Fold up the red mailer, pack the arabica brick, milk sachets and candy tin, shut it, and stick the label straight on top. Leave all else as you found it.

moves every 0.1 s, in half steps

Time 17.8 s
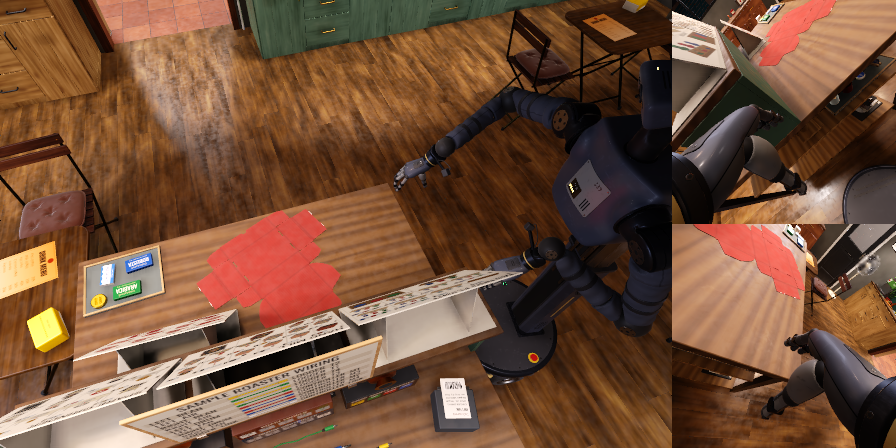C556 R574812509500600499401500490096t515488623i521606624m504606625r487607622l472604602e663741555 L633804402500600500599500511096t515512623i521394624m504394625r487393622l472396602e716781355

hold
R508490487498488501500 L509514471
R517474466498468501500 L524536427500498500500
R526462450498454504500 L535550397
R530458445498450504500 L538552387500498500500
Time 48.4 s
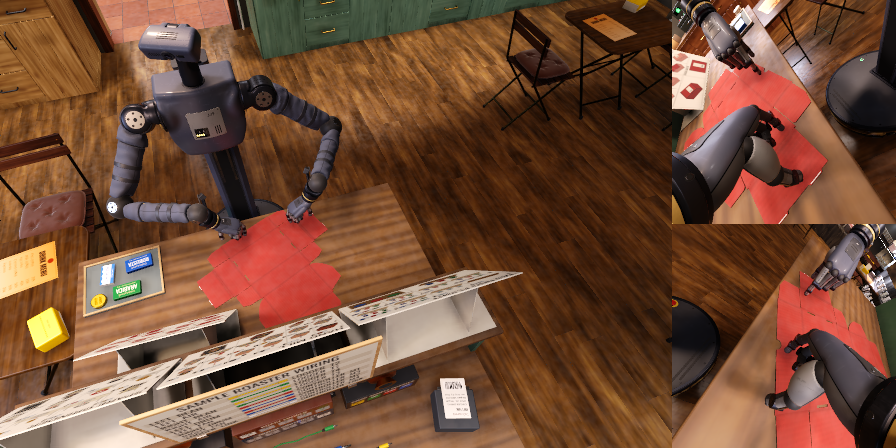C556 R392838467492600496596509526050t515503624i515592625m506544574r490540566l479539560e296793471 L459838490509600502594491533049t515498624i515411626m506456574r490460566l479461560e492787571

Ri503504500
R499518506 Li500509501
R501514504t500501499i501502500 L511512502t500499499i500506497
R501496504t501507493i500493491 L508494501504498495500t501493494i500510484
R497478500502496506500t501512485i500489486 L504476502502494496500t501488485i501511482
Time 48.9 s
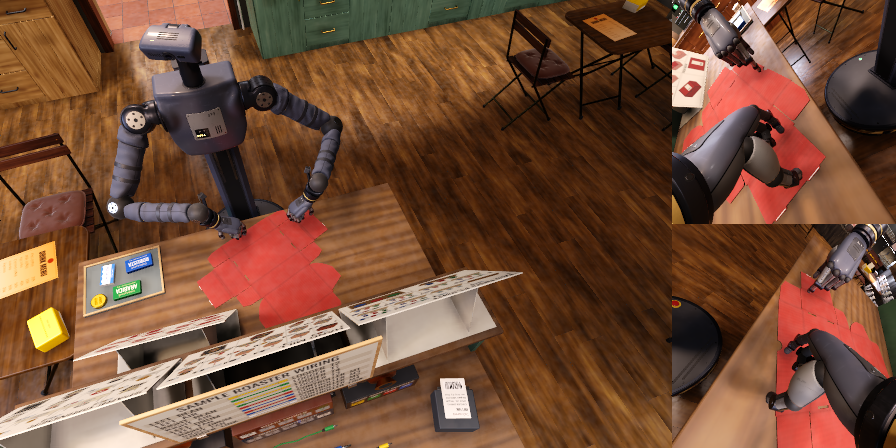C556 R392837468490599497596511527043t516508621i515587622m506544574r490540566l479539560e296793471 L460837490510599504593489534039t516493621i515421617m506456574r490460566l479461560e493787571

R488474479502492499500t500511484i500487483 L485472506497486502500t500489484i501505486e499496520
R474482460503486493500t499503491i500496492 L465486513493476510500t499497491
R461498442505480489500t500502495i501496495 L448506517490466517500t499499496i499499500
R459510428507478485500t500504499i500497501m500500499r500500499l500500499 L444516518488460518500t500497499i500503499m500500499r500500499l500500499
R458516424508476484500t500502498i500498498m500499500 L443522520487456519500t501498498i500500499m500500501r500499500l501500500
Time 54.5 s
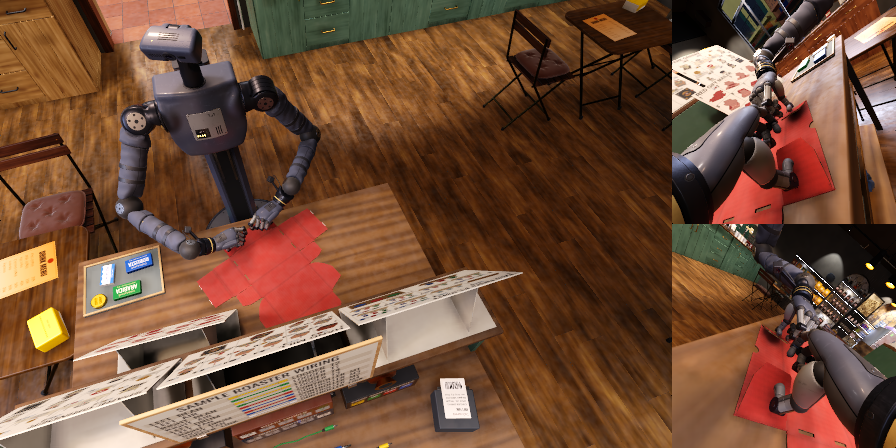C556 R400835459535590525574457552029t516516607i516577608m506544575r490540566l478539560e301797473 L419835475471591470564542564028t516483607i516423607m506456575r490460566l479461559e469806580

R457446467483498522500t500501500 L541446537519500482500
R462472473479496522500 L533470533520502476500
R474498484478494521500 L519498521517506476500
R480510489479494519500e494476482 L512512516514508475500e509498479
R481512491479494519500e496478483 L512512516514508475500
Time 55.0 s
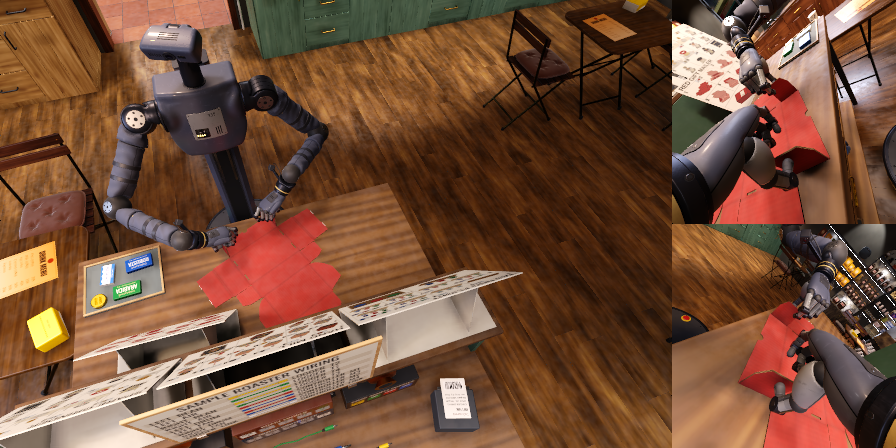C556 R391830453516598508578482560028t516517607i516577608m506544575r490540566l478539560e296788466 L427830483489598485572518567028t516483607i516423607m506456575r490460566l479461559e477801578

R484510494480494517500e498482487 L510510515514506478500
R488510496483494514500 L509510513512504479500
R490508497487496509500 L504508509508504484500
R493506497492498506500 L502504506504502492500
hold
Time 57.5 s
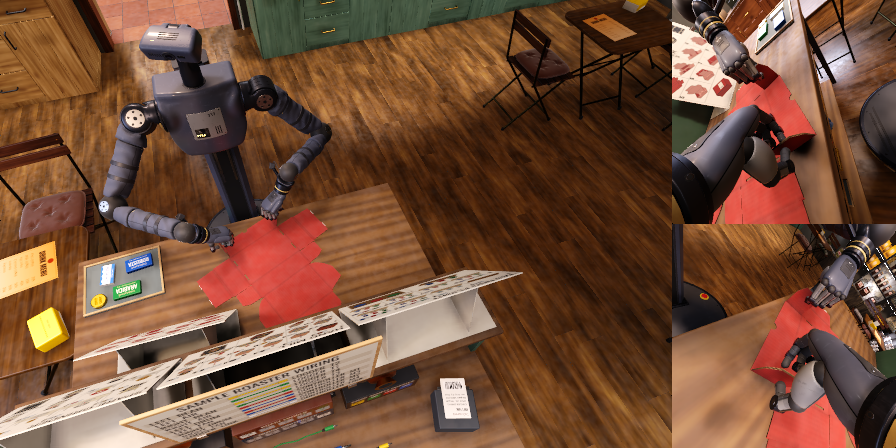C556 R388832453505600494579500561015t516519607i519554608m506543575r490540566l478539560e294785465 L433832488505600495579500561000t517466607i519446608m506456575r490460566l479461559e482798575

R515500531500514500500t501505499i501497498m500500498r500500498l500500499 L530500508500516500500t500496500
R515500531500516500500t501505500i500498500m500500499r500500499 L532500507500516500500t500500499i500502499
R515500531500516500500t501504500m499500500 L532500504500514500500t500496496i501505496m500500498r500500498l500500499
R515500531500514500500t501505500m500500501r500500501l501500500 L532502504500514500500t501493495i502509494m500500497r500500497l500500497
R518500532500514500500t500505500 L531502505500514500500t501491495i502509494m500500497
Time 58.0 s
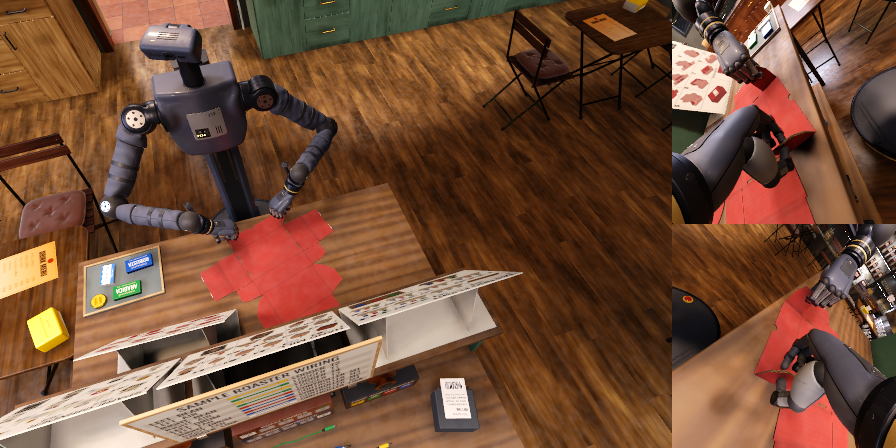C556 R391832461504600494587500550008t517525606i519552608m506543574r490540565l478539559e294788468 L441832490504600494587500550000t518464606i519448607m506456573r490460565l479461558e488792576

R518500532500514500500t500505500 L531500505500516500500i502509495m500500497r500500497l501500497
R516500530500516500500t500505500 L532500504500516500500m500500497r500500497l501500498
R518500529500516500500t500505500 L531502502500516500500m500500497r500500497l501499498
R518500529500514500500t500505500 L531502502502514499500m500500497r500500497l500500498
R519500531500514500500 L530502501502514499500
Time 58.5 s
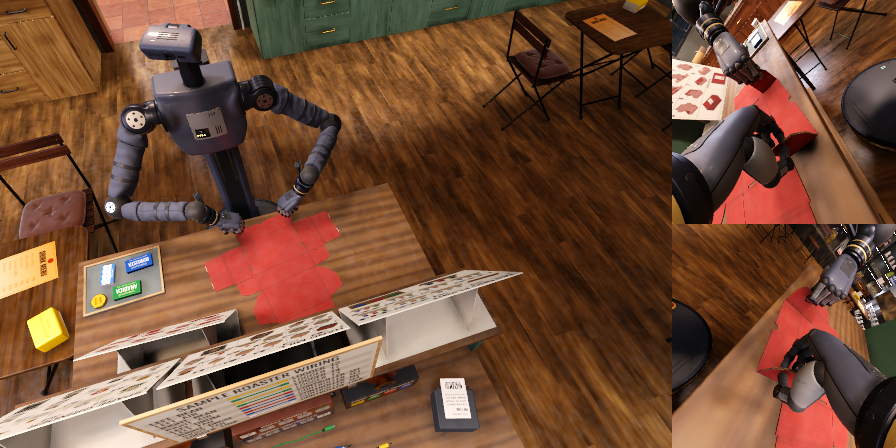C556 R396832469503600493593500537000t517533607i519552608m506543574r490540566l479539559e295792470 L449832491503600493593500537000t518464605i519449607m506456569r490460561l479460554e492787575

R518500529500514500500t501503498i501496498m500500499r500500499 L528502502500514500500m500500497r500500497l500500498
R513500518t501506497i501493496m500500497r500500497l500500498 L518502502
R505500507t501508495i502491494 Lm500500497r500499498l500499498
Rm500500497r500500497l501500497
Rt501510495i502491494m500500497r500500497
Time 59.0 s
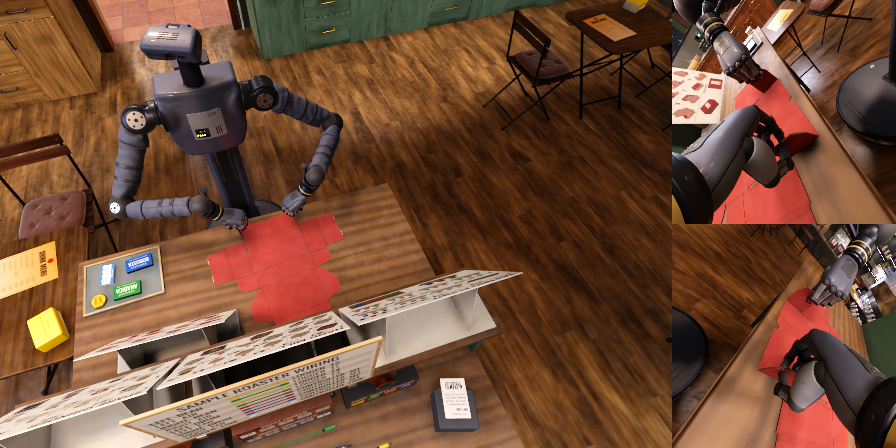C556 R399832473502600493595500531000t518535606i520549607m506544572r490540563l479539557e297794472 L453832491502600493595500531000t518464605i519449607m507456565r491459558l479460552e493786575

Rm500500497l501501497 Lm500499498r499499499l500499499
R500500500500502500500t501507497i502493496l500500498 Lt500494498i501506497m500499499
Rt500503499i500498499m500499500r500500501l500500501 Lt500498499i500502499r500500499
Rt500499500i500501500m500499501 Lt500501500i500499500m500501501r501501501l500501501
Rt500498500i500502500 Lt500503500i500498500
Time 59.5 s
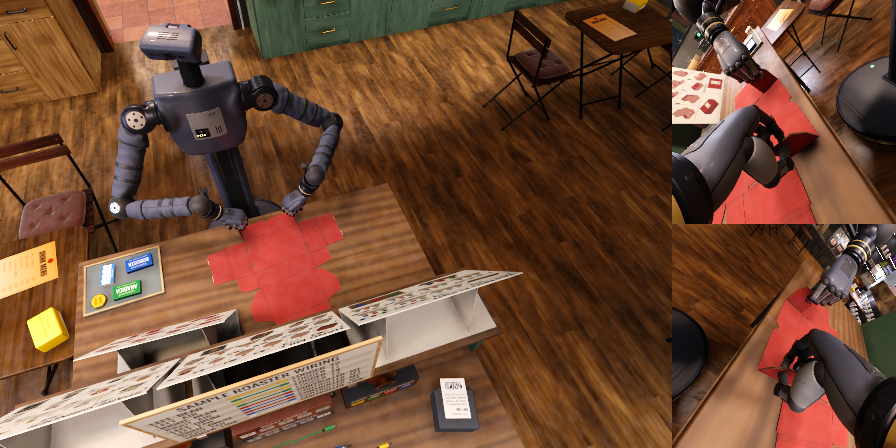C556 R399832473502600493595500531000t518534607i519549607m506544571r490540562l479539556e297794472 L453832491502600493595500531000t518464605i519449607m507455563r490459557l478459551e493786575

Rt500497499i499504500 Lt500504501i499497500
Rt500496499i499505500 Lt500505501i499496500
Rt499489500i498516500m500500502r500500502l500500501 Lt499511501i498485500m500500505r499501502l500500503
Rt498482503i497523500l500500502 L500500500500502500500t498518503i497478500m500500504r499499505l500501503
Rt498487502m500500502r500500502 Lt498513501i497481500m500500506r499500505
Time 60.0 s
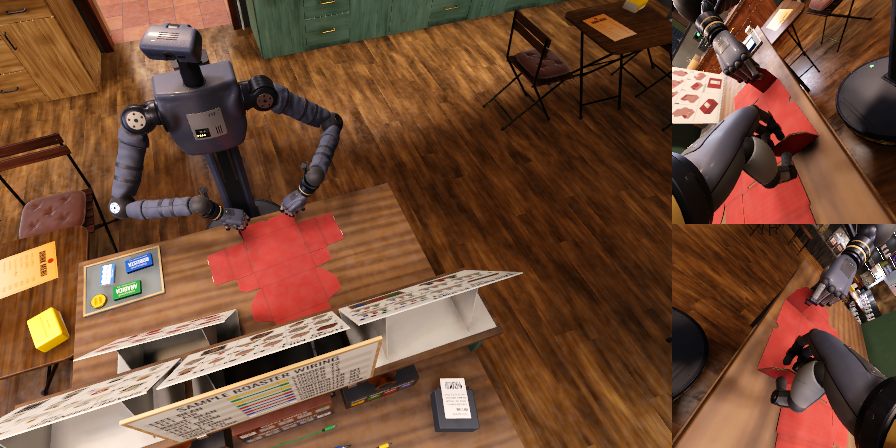C556 R399832473502600493595500531018t517522607i518565607m506544573r490540564l479539557e297794472 L453832491502600493595500531016t517477607i517434607m507457568r490460560l478460554e493786575

Rt499494499i499512500r500500502l500500502 Lt499506500i499489500m500500506r500500503l501501504
Rt500501498m500499501 Lr500500502l501500504
Ri500502500 Lt500500499r500500502
Rm500500501 Lm500500501r500500502l500500502
Lr500500502
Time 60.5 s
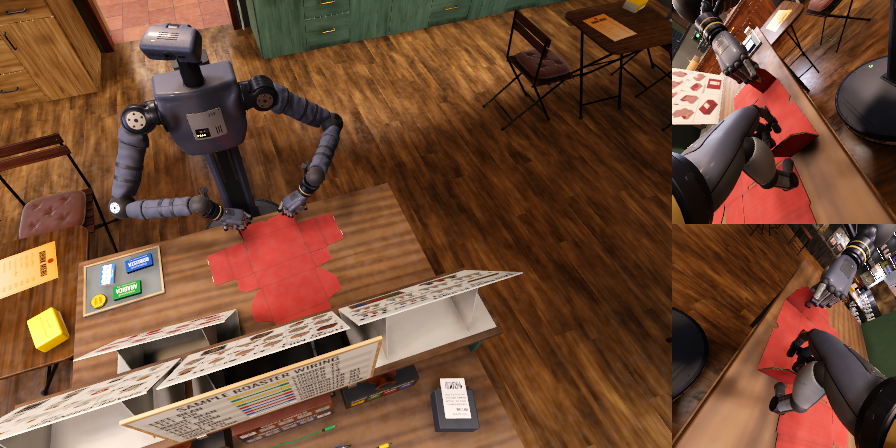C556 R399832473502600493595500531028t516517607i516577607m506543574r490540566l479539559e297794472 L453832491502600493595500531028t516483607i516423608m507457574r490460565l479461559e493786575

R502498496 L499498496500498500500
R510496476502498499500 L510494476502492503500m500500501
R518494453505496497500 L521492453502488506500
R524494441505494497500 L532492438501486509500
R524494437505494497500 L538494436501486509500
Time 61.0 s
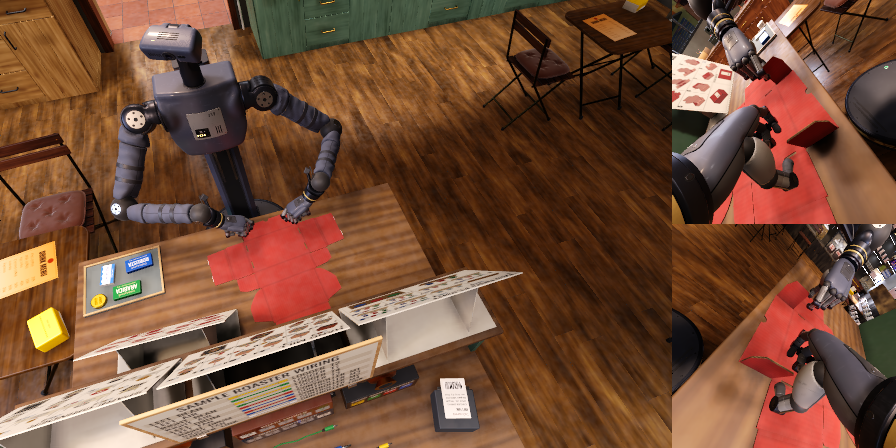C556 R403831464504600496594497534028t516517607i516577607m506544575r490540566l479539559e301792469 L458831481498600494592504539028t516483607i516423608m507457574r490460566l479461559e492788569

R520494432505496497500 L550498433500488507500
R514496426504498495500 L561504430499492506500
R513502418504500495500 L569508424499494506500
R509508408504502495500 L575512422501496504500
R506510401505504497500 L578514423501496504500
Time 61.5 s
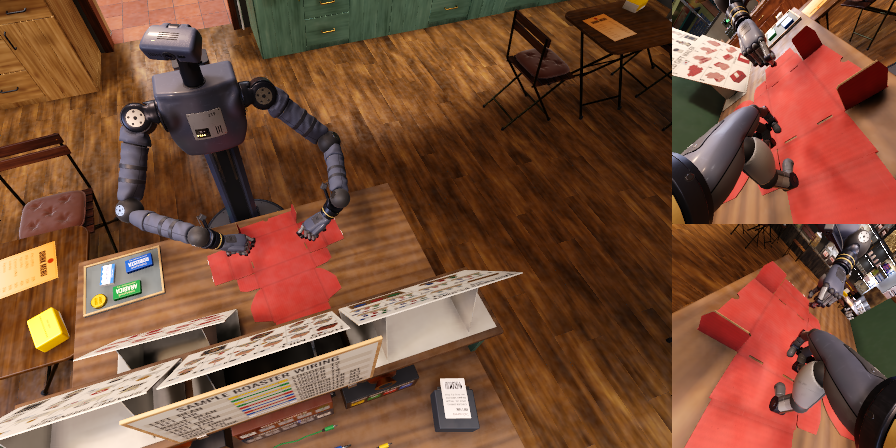C556 R406831445508600500594492534028t516517607i516577607m506544575r490540566l479539559e308789464 L473832463493600495589509544028t516483607i516423608m507457574r490460566l479461559e490790551

R502512396505504497500 L576516424499496506500
R502512396502504496500 L561530437500496503500
R502514398502504496500 L541544454
R504528419 L519548475500498500500
R504544443500502497500 L504544488
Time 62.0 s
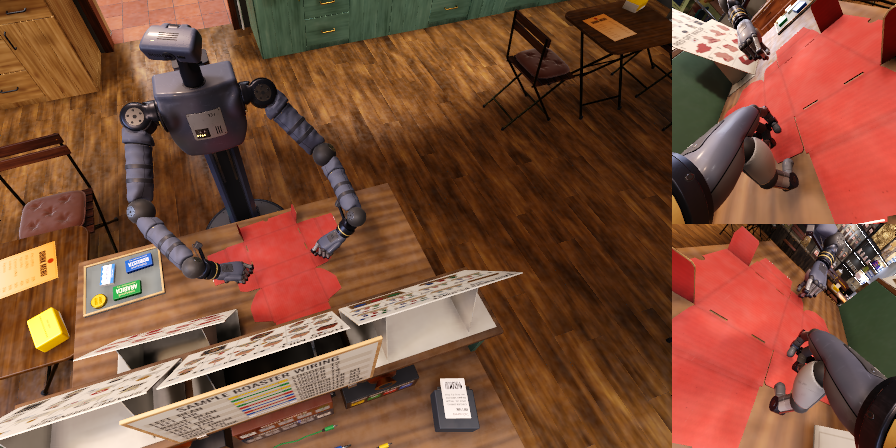C556 R408837418511599504594488531028t516517607i516577607m506544575r490540566l479539559e322784459 L486842448489599495588512547028t516483607i516423608m507457574r490460566l479461559e486787531

R505546472 L499528498
R503534490
R503524500
R502516499
R502508499 Lt501500500
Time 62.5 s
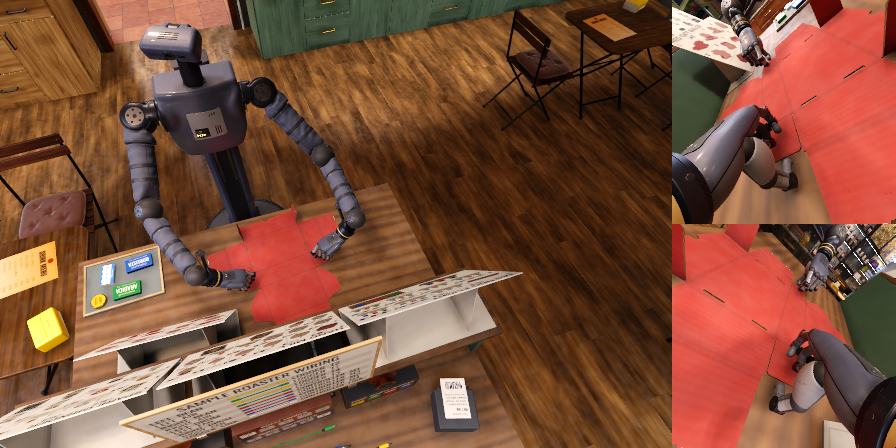C556 R408843415512599504594487531028t517517606i516577607m506544575r490540566l479539559e329784459 L486844448490599494588512547028t515483606i516423608m507457574r490460566l479461559e484788530

hold
hold
R507506503 L496504498t502501500
R513506505t499499500 L489504495
R516506508 L487504495
R512504506 L489502495
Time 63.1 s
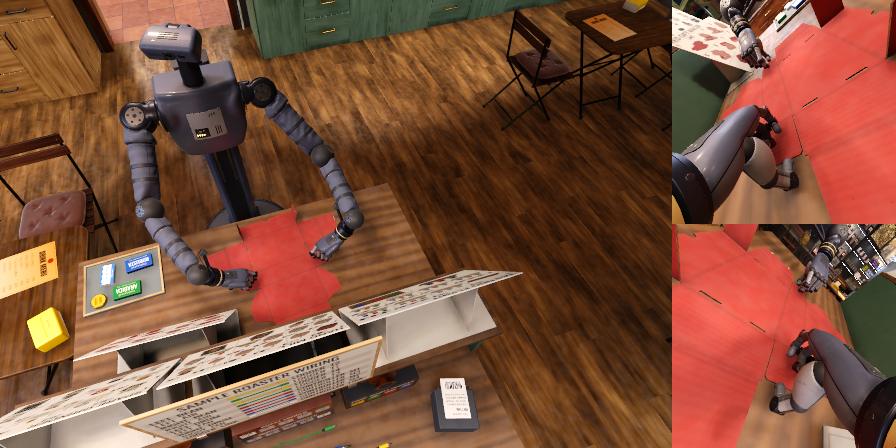C556 R410843416512599503594488531029t516517607i516577607m506544575r490540566l479539559e330784459 L484844447490599494588512547028t517483607i516423608m507457574r490460566l479461559e484788530

R506498505 L493496497
R505490504 L494488499
R505480504t500501500 L494478499t500499500
R506472505 L493472500
R510468507t500502499 L489468498
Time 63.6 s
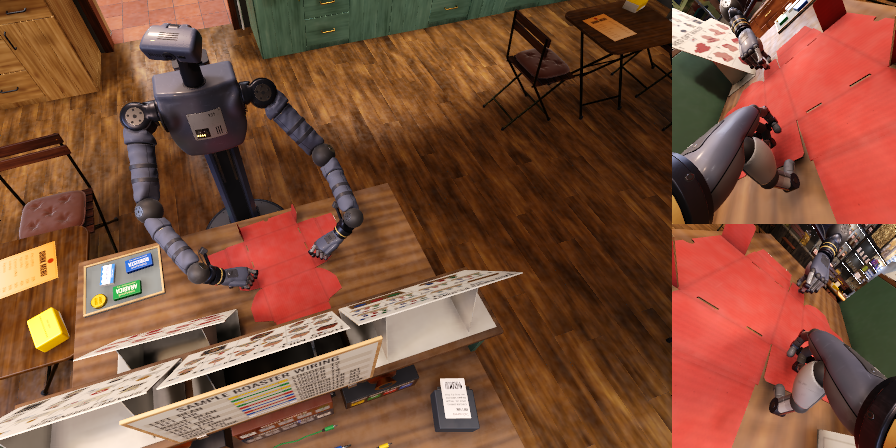C556 R411841416512599504594488531030t516515607i516577607m506544575r490540566l479539559e329784459 L484841447490599495588512547030t517485607i516423608m507457574r490460566l479461559e485788531

R515466507t500503499 L485468496t499498499
R519466509 L481468491t499497498
R523470511t500503498e501488492 L479470491
R526472513t500504498 L475474488t499496498
R529478514502500499500 L472480488500500503500
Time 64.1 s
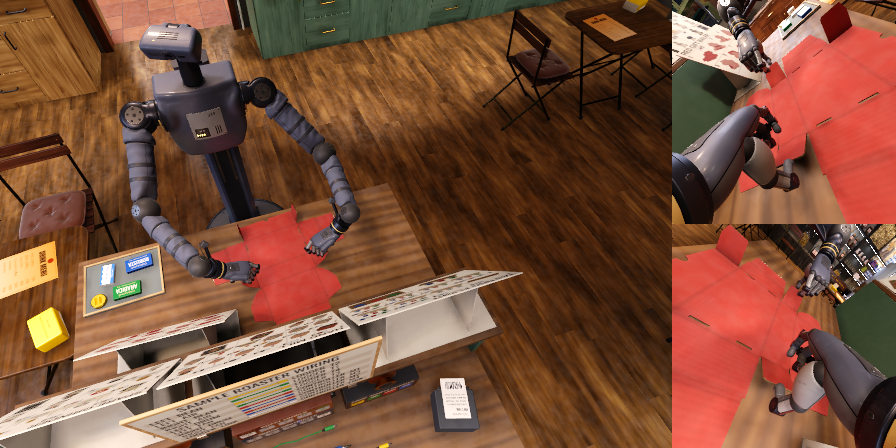C556 R415831418512599503594488531029t516516607i516577607m506544575r490540566l479539559e329781457 L480831446490599494588511547029t517484607i516423608m507457574r490460566l479461559e486787531

R532492514505500489500 L468492486494500512500
R535504515509500479500 L465504485489502523500
R540510518510500473500 L461508483487502526500t498498499
R544514518512498472500 L458512478490502527500
R547520518511498477500 L457520477492500523500t500502501
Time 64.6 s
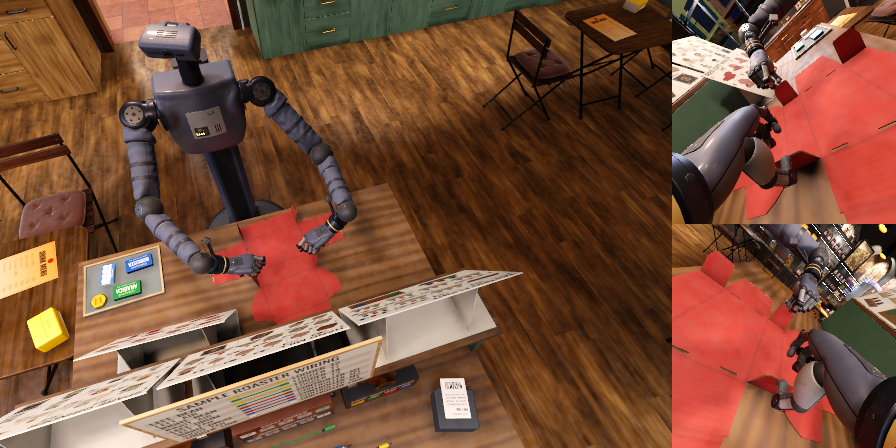C556 R423825422529595508591470530023t515522604i516577607m506544575r490540566l479539559e331784459 L471825442475596485585529545023t515478604i516423608m507457574r490460566l479461559e483789531

R547526518508500484500t501495502 L457524477494500519500t500505502
R544534518508500487500t501491503 L458528478494500516500t500506502
R542520517506500484500t501495501 L458520483493500515500t500504501
R529526516504500485500t500497501 L464526491492500513500
R521532512504500488500 L475532493494500512500
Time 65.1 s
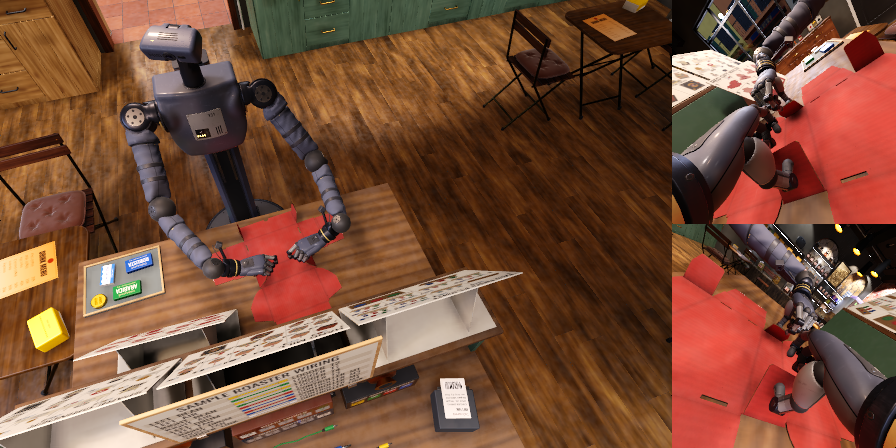C556 R434832426541590514586456528030t516516607i516577607m506544575r490540566l479539559e340788464 L460832437462590479580543542029t515484607i516423608m507457574r490460566l479461559e476795528

R516536506501500492500 L485536493496500508500
R512536504 L491534494t501500500
R508526504 L492526496
R505518504500500500500 L493518497
Rt500501499 L494512499
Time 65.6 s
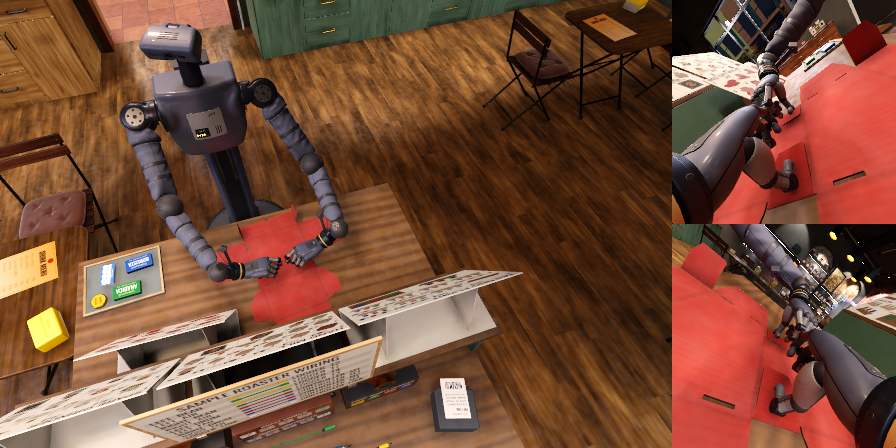C556 R437838427545588514584453528030t516515607i516577607m506544575r490540566l479539559e345788466 L458838436459588477578547542029t515484607i516423608m507457574r490460566l479461559e473796526

R503510500 L497508500t501499500
R498488497501500504500 L503488500505500497500
R488464496498500511500 L513462505506500491500
R466444487494500519500t501500500e446486472 L535444515509500481500
R444442486493500525500 L548442530513500476500
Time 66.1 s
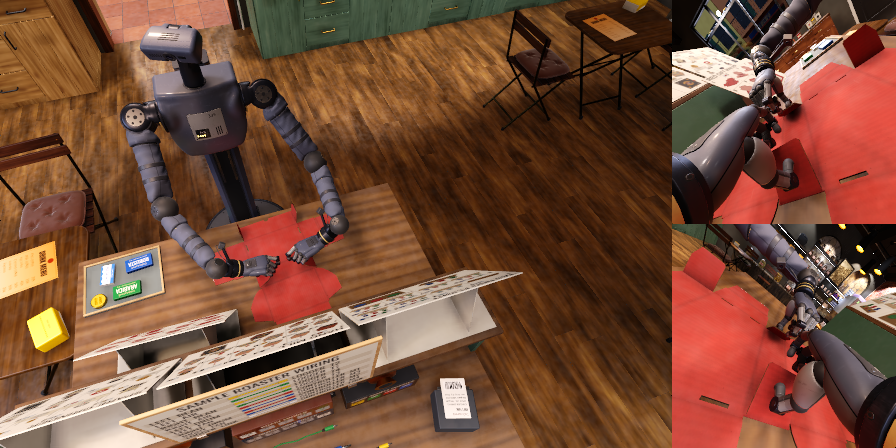C556 R434832426537592512588462529029t516517607i516577607m506544575r490540566l479539559e339787463 L462832437466592481581538543028t516483607i516423608m507457574r490460566l479461559e477794529

R433456513495500521500t500501500 L535456556511500480500
R429476545496500512500t499500500 L516474582506500488500
R422490553497500510500 L516488592504500492500
R417496539497500510500 L530496587505502494500
R411508516500498510500 L550508575507502493500e532482563
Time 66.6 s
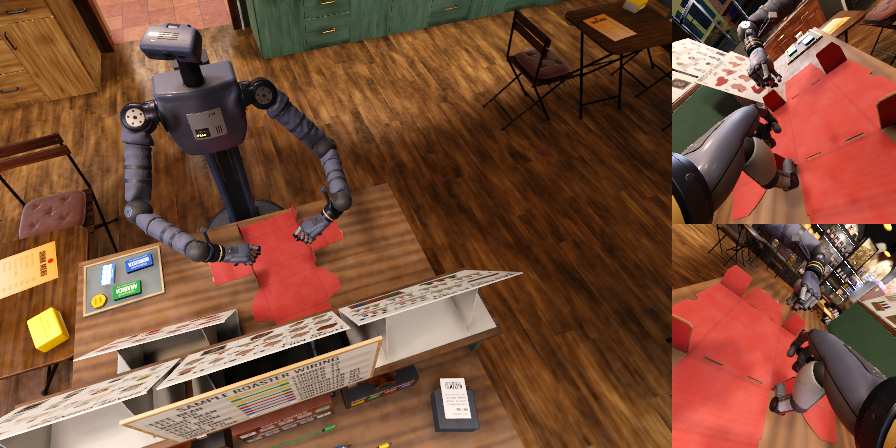C556 R414826433524597507592475530029t516517607i516577607m506544575r490540566l479539559e315789462 L470826457479597487586525545028t516483607i516423608m507457574r490460566l479461559e487793547

R408518499500498510500 L565520564506500491500
R406522488497500510500 L574524560506500491500
R404522489497500510500e431488510 L574524563507500493500
R404524489497500510500 L573522561506500491500
R411528489499500508500 L566526556504500492500
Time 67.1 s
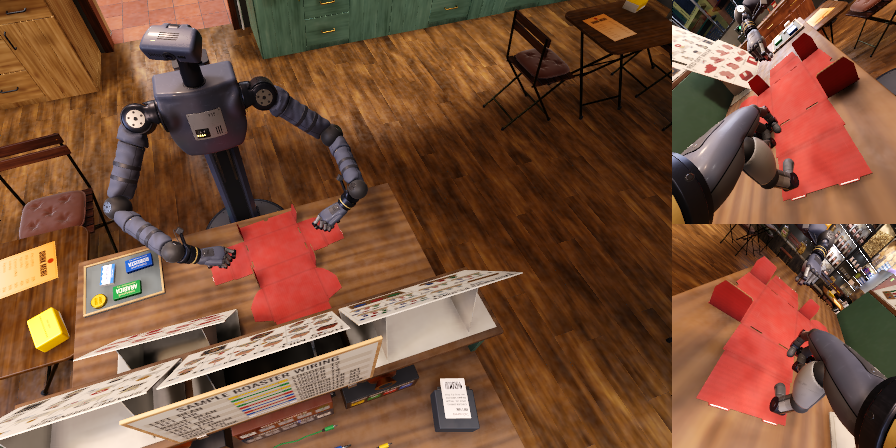C556 R388831432515599504594484530029t516517607i516577607m506544575r490540566l479539559e296787466 L489831474487599493587515547028t516483607i516423608m507457574r490460566l479461559e493787560

R438542495500500507500 L546542541504500495500
R466554500 L525556524502500496500
R488554501500498503500 L507554510
R498542501 L500542503
R502524503 L497524500
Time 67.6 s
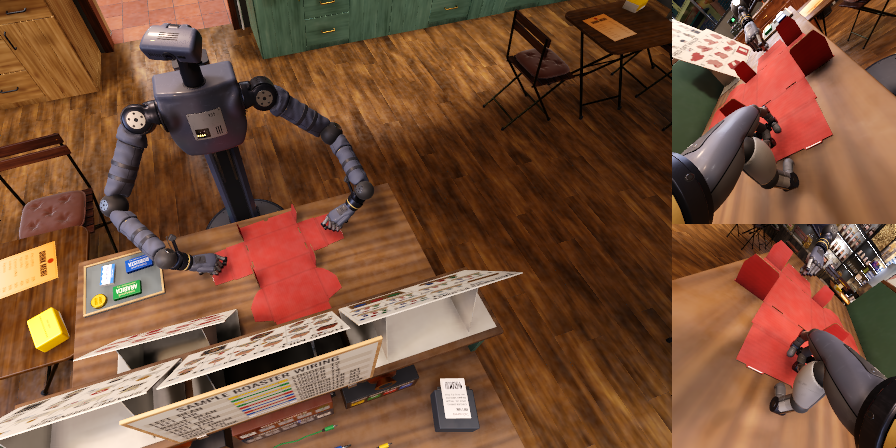C556 R379843431512599504594488531029t516517607i516577607m506544575r490540566l479539559e292789469 L495843481489599494587512547028t516483607i516423608m507457574r490460566l479461559e492788562

hold
Rt501500500
hold
hold
R508506504 L493504500
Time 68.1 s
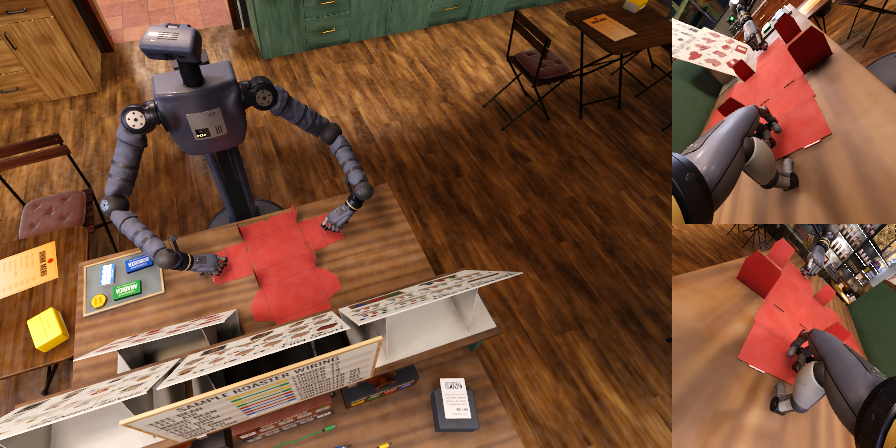C556 R379843431511599503594488531028t515517606i516577607m506544575r490540566l479539559e293789469 L495844480490599494588512547028t516483607i516423608m507457574r490460566l479461559e492789562

R513506508t502500500 L488504496
R517506510 L487504495
R513504508 L487502495
R509496506 L490494497
R505486504 L493484497t500500499
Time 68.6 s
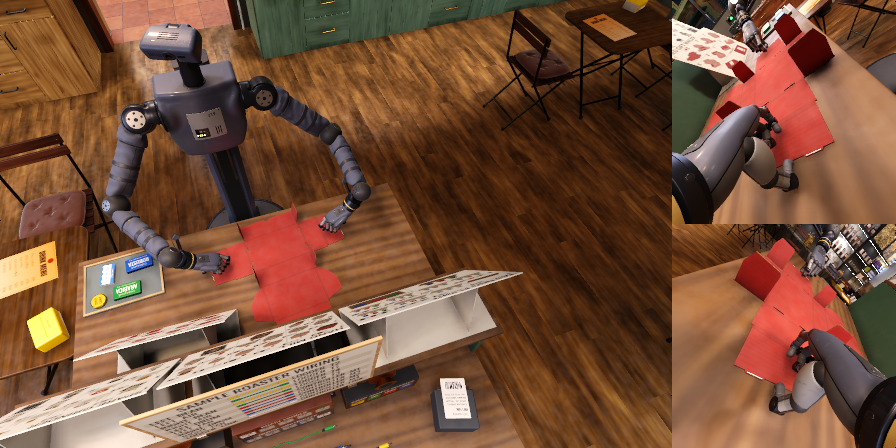C556 R381843432511599503594488531029t516517607i516577607m506544575r490540566l479539559e294790469 L493843480490599494588511547029t516484607i516423608m507457574r490460566l479461559e492789563

R507472503 L492472496t500499499
R508464504 L489466495
R515462507 L487464495t500498499
R520464508t499502499 L481464494
R524464510 L476466490t500497498
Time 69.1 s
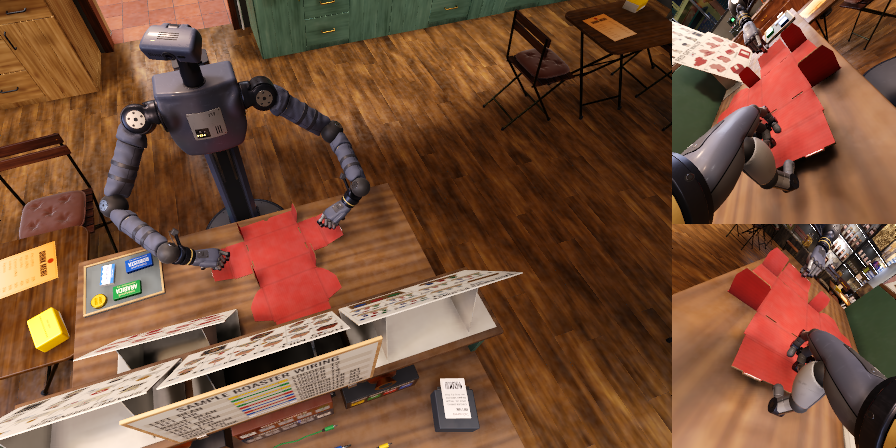C556 R383836433511599504594488531031t518514608i516577607m506544575r490540566l479539559e293788468 L492836479490599494587511547030t516485607i516423608m507457574r490460566l479461559e493787564

R526468513t499504498 L473468490t500496498
R529472514t499504498 L472474488
R532478514502500496500t499504498 L471480486500502503500
R532486514505500487500t499504498 L471486486495502513500
R531494512508500480500 L471494486491500521500
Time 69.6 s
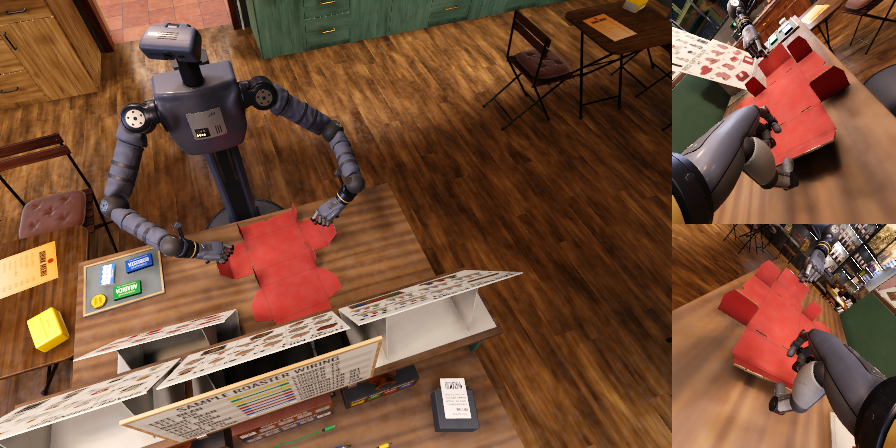C556 R388828435513599504594487531029t517517606i516577607m506544575r490540566l479539559e295787466 L486828477489599493588513546027t516482606i516423608m507457574r490460566l479461559e494787563

R532500514510500476500t499502499 L471500486488500525500t499499499
R534504513510500476500t499500500 L470504485489500523500
R535508512507500483500t499498501e511516509 L467506484493500517500t500502500
R535510512t499497501 L466510483t500503501
R531512510504498495500t499495502 L468512483499500508500t500504501
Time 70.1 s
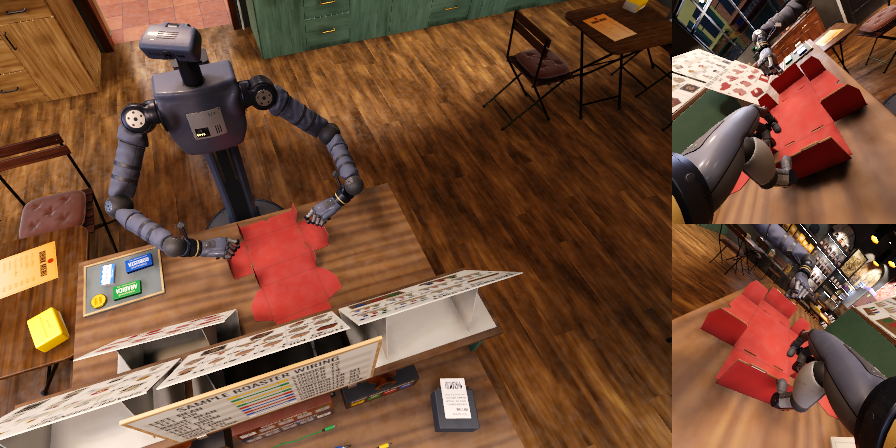C556 R397825440530595509590469529023t516523605i516577607m506544575r490540566l479539559e297790468 L477825474473595484584531545024t516479605i516423608m507457574r490460566l479461559e490791563

R525510507t499493502 L476510487t500506502
R499506496500500503500t500492502 L503506498503500498500t500507502
R475492488496500512500 L527496510507502490500t500506501
R466484487494500519500 L533484516508500484500
R469484488494500519500 L528484515509502481500
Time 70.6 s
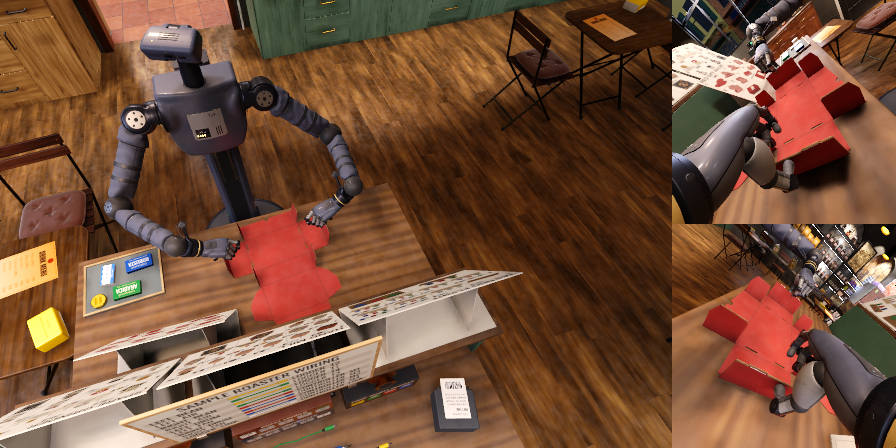C556 R395825438524597508592475530031t515515607i516577607m506544575r490540566l479539559e297789467 L479825474478597488585525546031t516486607i516423608m507457574r490460566l479461559e492789563

R457494481497492510500 L542492517505508489500
R443504474500486500500t501501499 L558502523500514500500t500499499
R440508474501484494500 L562508525497516507500t500498499
R446506479503486493500t500502499 L552506522497514507500
R461504486502488496500 L537506518500510503500
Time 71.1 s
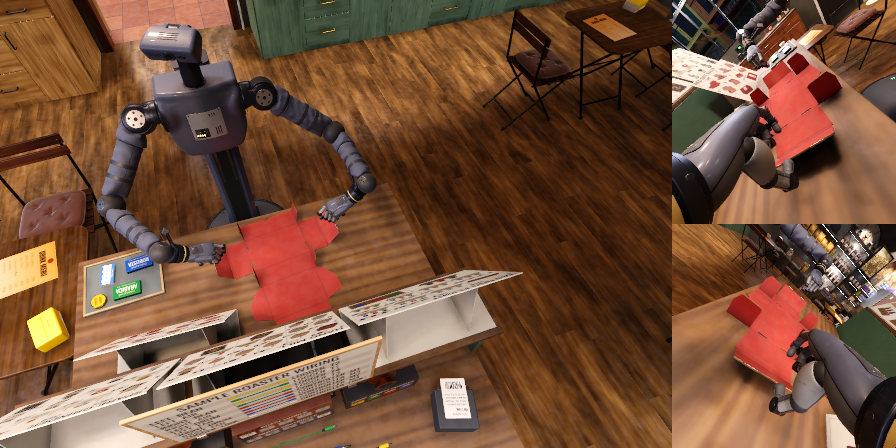C556 R382825433522597509589476540029t516516607i516577607m506544575r490540566l479539559e292786466 L492825480478597491590524536029t516484607i516423608m507457574r490460566l479461559e495785561

R476504490502492499500 L523504511500508500500t500499500
R491502494 L511502505500504500500
hold
hold
hold
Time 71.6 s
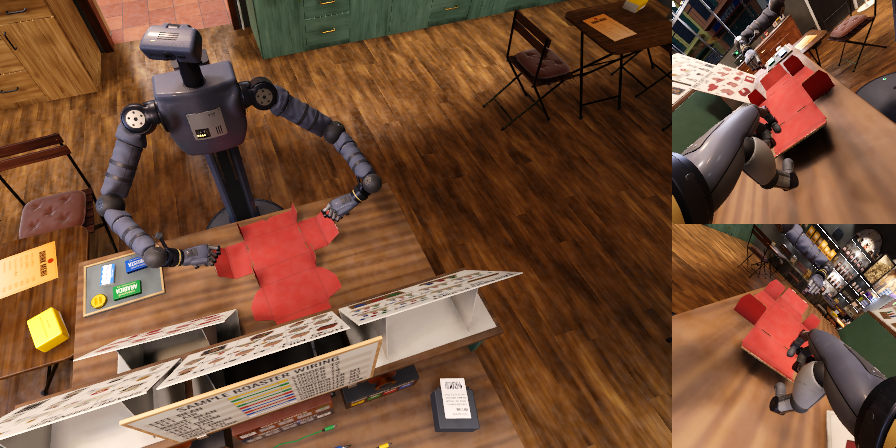C556 R379825431522597511587476543028t516517606i516577607m506544575r490540566l479539559e292785466 L496825481477597491591524533028t516483607i516423608m507457574r490460566l479461559e495784559

R507522507504500492500t501505500i500495500 L490522497497500507500t501494500i500505500
R516544513507500485500 L481544494496500512500
R522548514508502487500 L475546493496500512500
R524536510504502492500t500502500i500495500 L477534492i500505500
R523530511501500494500 L477528492498500504500i500505500
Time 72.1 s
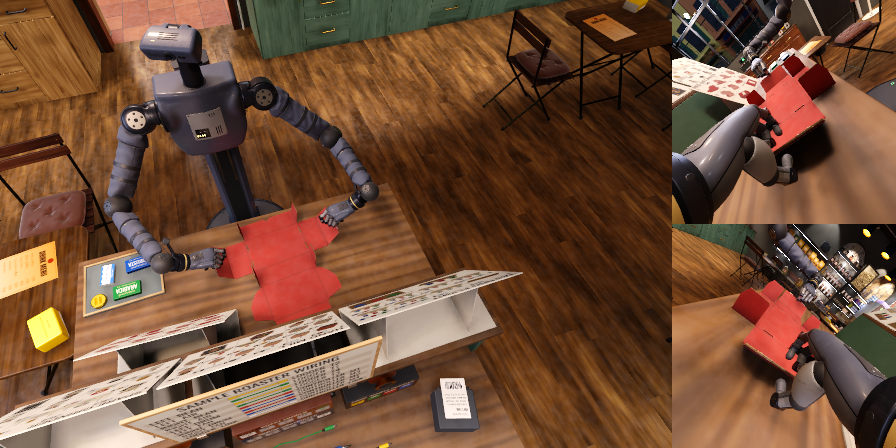C556 R384835434531594515585466541020t517522606i517570607m506544575r490540566l479539559e295791469 L490834479470595489589532533019t517477607i517430608m507457574r490460566l479461559e492789557

R523526511i501495500 L476528490t500501500i501505500
R521526509500500497500t500496500i501495500 L477528492498500501500t500505500i501505500
R521524509i501495500 L480526492498500501500t499504500i500505500
R513516505502500499500i500495500 L487516495i500505500
Ri500495500 Li501505500
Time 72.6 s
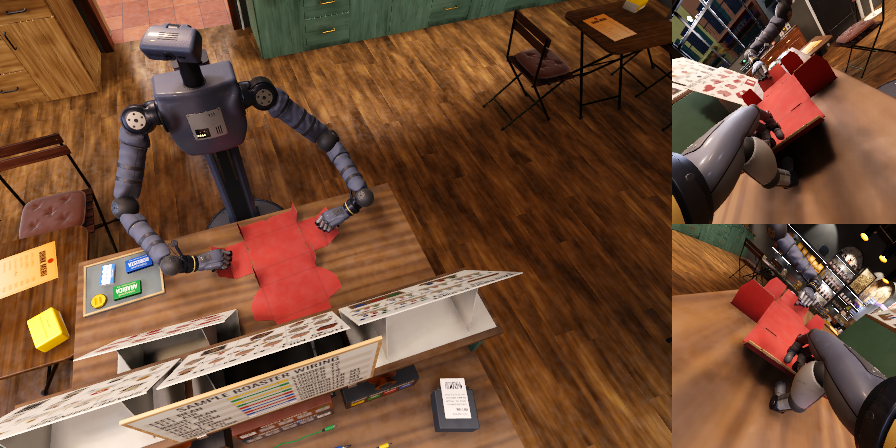C556 R389840437532593516584464541020t516519606i518563607m506544575r490540566l479539559e300794471 L485840477469594488589533532019t516481607i518437608m507457574r490460566l479461559e489792556

R500500500i500496500 Li501505500
Ri501495500 Li500505500
Ri501495500 Li500505500
Ri501495500 Li500505500
Ri500495500 Li500505500
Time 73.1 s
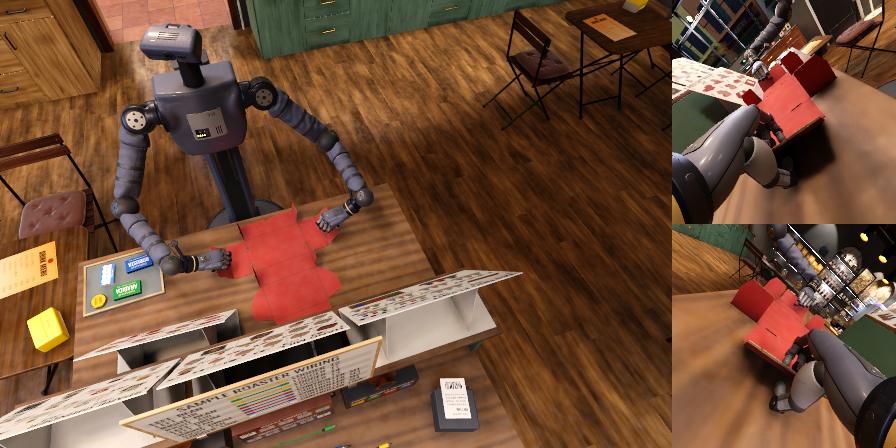C556 R389840436532593516584464541016t516519607i519556608m506544575r490540566l479539559e300794471 L485840477469594488589533532015t516481607i519445608m507457574r490460566l479461559e489792556

R501498502498500501500i500495500 L500498500502500499500i501505500
R507488503492500516500i500498500 L493488497507500485500t501495499i501504498m500500499e511486509
R515476507485500530500t501506499i501497498m500500499r500501499l500500499 L487476495511500470500t501496500i500502500m499500500
R520468511480500541500t500504500i500498500m499500500r500501500l501500500 L481468491514500458500t501495500i500501500
R523468511478500545500t500504500e520458456 L476468490515500452500t500498500i500501500
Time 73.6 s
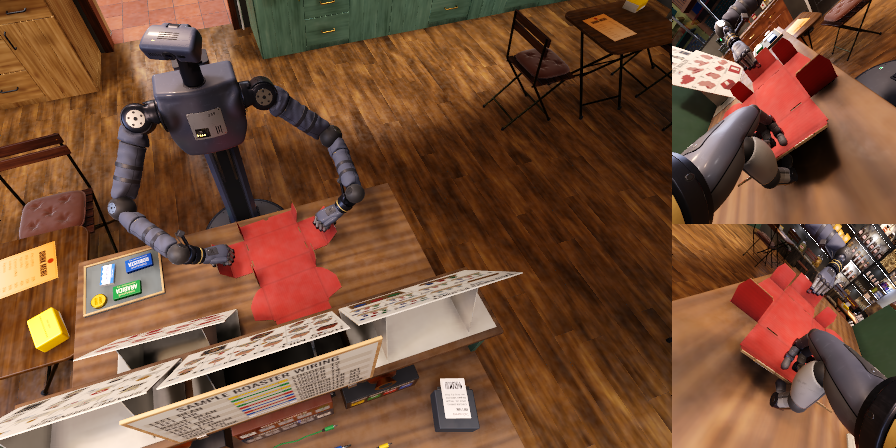C556 R391836438510599505589489544010t517522606i519552607m506544574r490541565l479539559e300789466 L483835476492600497594509534008t517476607i519449608m506457574r490460566l479461559e492788558

R520472508481500538500t500504499i501496498m500500499r499500500e527462459 L475468488519500450500t501492497i502507495m500500498r500500498l500499499
R516480506485500530500t501511496i502491493m500500497r500500497l500500498 L476470490519500450500t501486495i503512491m500500497r500500497l501500497
R513484505487500526500t501516494i503486489r500500497 L479476491514500458500t501484493i503513490m500500497l501499497
R513484505488500525500t501513495i502490493m500500497r500500497l500500497 L480482492511500467500t501488495i502509494m500500497r500500497
R515484507487500526500t502516494i503487493m500500497r500500497l501500497 L483486493510500473500t502485492i503514490m500500497r500500497l501500498
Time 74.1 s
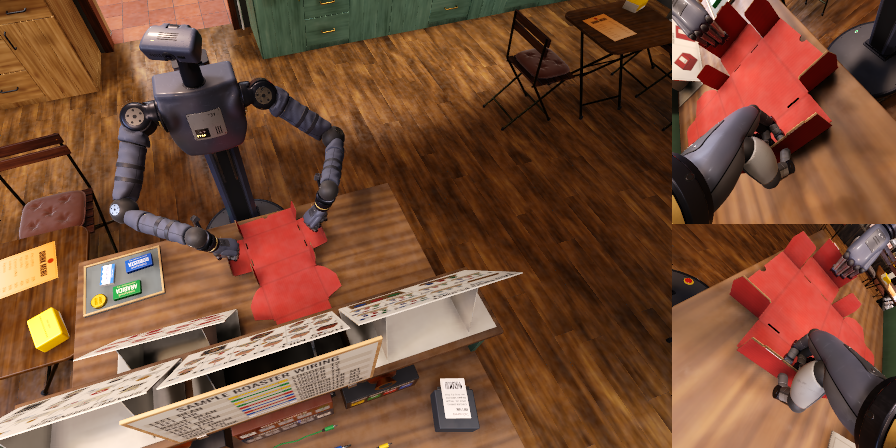C556 R394831438482598491588520543000t517532606i520547605m506544571r490540563l479539557e308782458 L479829474530595511589468532000t518467606i520453606m506457570r490460562l479460556e495784552

R516486508487500526500t502515493i503486491m500500497 L485488493510500476500m500500497l500500498
R516488508488500525500i504485489m500500497r500500497l501501498 L489492495504500485500i504515488m500500497r500500497l500500498
R515490507491500521500t502515490i504485487m500500497r500500497l500500498 L494496499501500494500t501486490m500500497l500500498
R511492505493500515500m500500497l500500498
R508494504496500508500 Li504515487m500500497r500500497l500499498
